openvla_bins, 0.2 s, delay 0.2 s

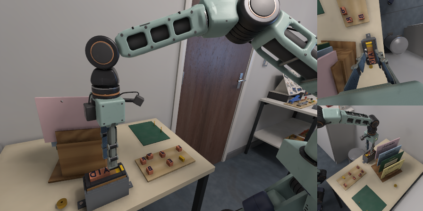R -141 146 416, -7 94 34, 57 32 -76, 36. Base. Camera 433, 7 -94 -35

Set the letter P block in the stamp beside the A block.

151 133 153 132 75 108 66 128 128 128
